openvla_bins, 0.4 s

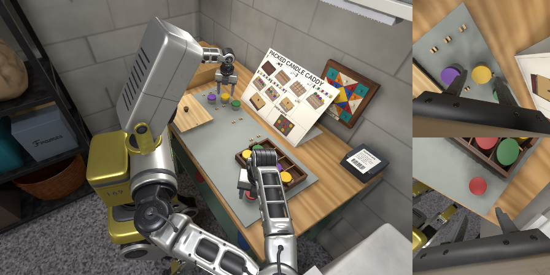R 153 199 762, 0 67 74, 97 17 -16, 62. L 102 -241 1222, 0 67 74, 97 17 -16, 61. Base. Camera 818, -1 -67 -74

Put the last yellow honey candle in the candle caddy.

128 128 128 128 128 128 144 129 137 138 128 128 128 141 128 128 128
